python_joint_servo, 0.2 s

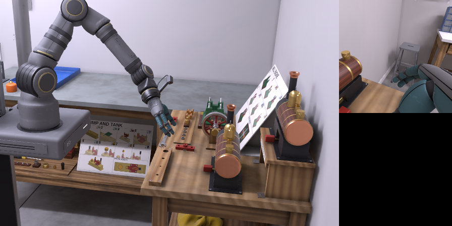R joints -63 31 -46 119 127 -35 -9, 510 20 151, 62 -1 -79, -1 -100 0, 70, tips 13 -2 104, 20 80 105, 6 81 105. Torso joints 583. Base. Camera 654 -1158 636, -12 93 -34, 99 14 4
arm.servo_j([-1.096, 0.534, -0.808, 2.083, 2.222, -0.609, -0.159])
arm.gripper.move(0.070)
arm.move_thumb(0.013, -0.002, 0.104)
arm.move_index(0.020, 0.080, 0.105)
arm.move_middle(0.006, 0.081, 0.105)
torso.move(0.583)
base.move(0.000, 0.000, 0.000)

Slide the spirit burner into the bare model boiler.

arm.servo_j([-1.099, 0.527, -0.809, 2.085, 2.223, -0.618, -0.162])
arm.move_index(0.020, 0.081, 0.105)
